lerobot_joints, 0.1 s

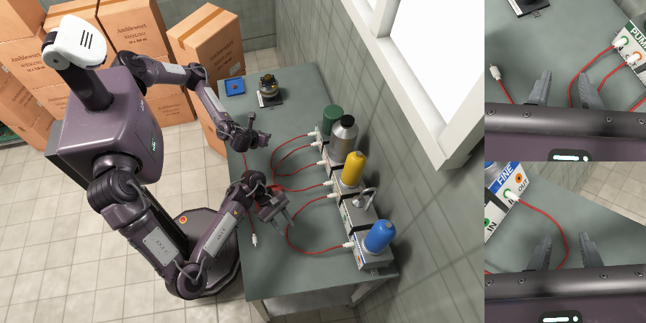R joints 28 42 -62 108 18 -101 -89, 497 -253 168, 39 -56 -73, -82 -57 0, 38. L joints 42 31 -82 102 22 -110 -79, 489 156 168, 44 58 -69, 82 -58 3, 38. Torso joints 911. Base. Camera 429 -625 1198, -4 54 -84, 98 -13 -13
{"right_j1.pos": 28.1, "right_j2.pos": 42.2, "right_j3.pos": -61.7, "right_j4.pos": 108.0, "right_j5.pos": 17.8, "right_j6.pos": -101.5, "right_j7.pos": -88.6, "right_grip.pos": 35, "left_j1.pos": 42.4, "left_j2.pos": 30.7, "left_j3.pos": -82.2, "left_j4.pos": 102.5, "left_j5.pos": 21.9, "left_j6.pos": -109.7, "left_j7.pos": -79.3, "left_grip.pos": 34, "t1.pos": 911.4, "forward.pos": 0.0, "left.pos": 0.0, "turn_left.pos": 0.0}

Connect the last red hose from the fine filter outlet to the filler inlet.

{"right_j1.pos": 29.2, "right_j2.pos": 39.5, "right_j3.pos": -66.2, "right_j4.pos": 105.1, "right_j5.pos": 19.5, "right_j6.pos": -107.0, "right_j7.pos": -80.6, "right_grip.pos": 35, "left_j1.pos": 39.7, "left_j2.pos": 33.3, "left_j3.pos": -83.2, "left_j4.pos": 101.9, "left_j5.pos": 28.0, "left_j6.pos": -111.9, "left_j7.pos": -77.2, "left_grip.pos": 34, "t1.pos": 911.3, "forward.pos": -0.1, "left.pos": 0.1, "turn_left.pos": 0.0}
